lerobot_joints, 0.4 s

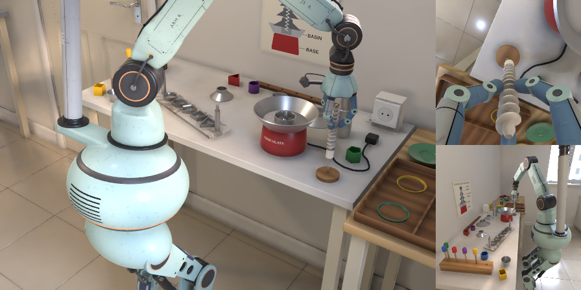R joints 58 25 96 9 55 -63, 261 -435 176, 0 0 -100, 100 -1 0, 17, tips 0 -16 146, 15 8 146, -15 9 146. Torso joints 264. Base. Camera -889 -891 828, 69 51 -52, 59 -80 0
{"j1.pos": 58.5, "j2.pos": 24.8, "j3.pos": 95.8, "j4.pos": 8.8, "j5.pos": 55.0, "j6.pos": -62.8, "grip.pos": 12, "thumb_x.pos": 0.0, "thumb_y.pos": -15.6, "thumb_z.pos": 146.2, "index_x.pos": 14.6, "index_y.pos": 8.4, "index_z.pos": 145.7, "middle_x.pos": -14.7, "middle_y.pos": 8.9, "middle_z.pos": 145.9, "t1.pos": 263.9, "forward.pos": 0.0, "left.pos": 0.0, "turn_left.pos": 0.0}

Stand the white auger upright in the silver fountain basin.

{"j1.pos": 54.5, "j2.pos": 17.3, "j3.pos": 97.0, "j4.pos": 7.3, "j5.pos": 61.3, "j6.pos": -57.4, "grip.pos": 2, "thumb_x.pos": 0.0, "thumb_y.pos": -6.5, "thumb_z.pos": 142.0, "index_x.pos": 1.6, "index_y.pos": 2.4, "index_z.pos": 138.8, "middle_x.pos": -1.8, "middle_y.pos": 1.3, "middle_z.pos": 139.5, "t1.pos": 263.9, "forward.pos": 0.0, "left.pos": 0.0, "turn_left.pos": 0.0}
